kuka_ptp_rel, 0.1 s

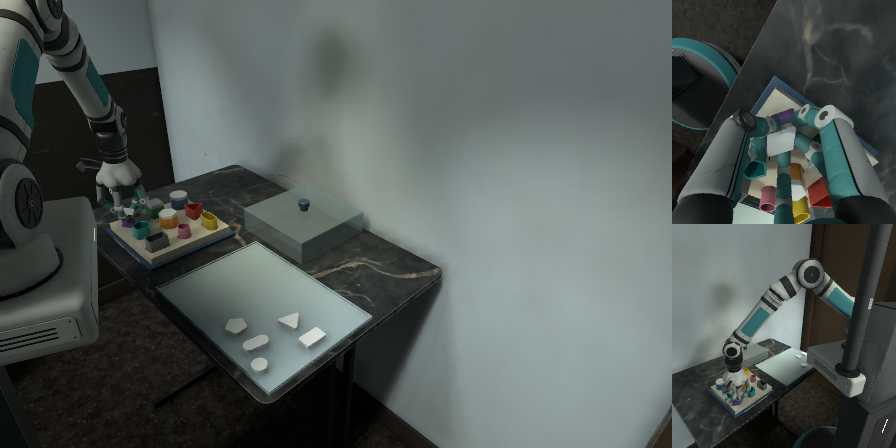R joints -75 46 95 1 38 70, 208 551 821, -1 1 -100, 100 8 -1, 28, tips 0 -19 146, 25 -9 146, 11 16 146, -16 22 146, -26 -9 146. Torso joints 682. Base. Camera 255 -662 1455, 37 77 -51, 91 -41 4

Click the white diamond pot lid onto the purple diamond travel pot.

PTP_REL {A1 -0.02, A2 0.26, A3 -0.13, A4 0.00, A5 -0.12, A6 0.02}
GRIP(13.1)
